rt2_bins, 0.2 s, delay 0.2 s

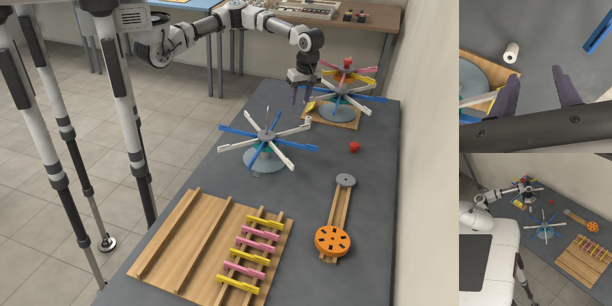R 721 -168 931, -1 9 -100, -100 -4 0, 45. Base. Camera 187 -1162 1538, 21 76 -61, 96 -27 -1

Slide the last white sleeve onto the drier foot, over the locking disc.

0 136 129 115 135 127 110 143 128 128 128
